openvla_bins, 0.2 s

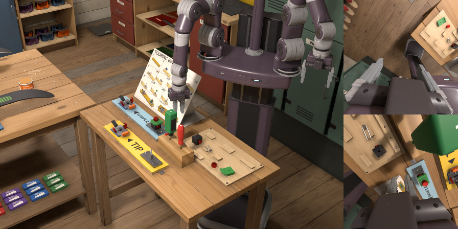R 33 -19 2207, -1 84 55, -95 16 -25, 23. L 596 -136 1885, 0 84 55, -92 -21 33, 94. Base. Camera 1346, 0 -84 -55

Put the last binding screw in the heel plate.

145 151 129 129 72 91 62 128 128 128 128 128 128 255 128 128 128
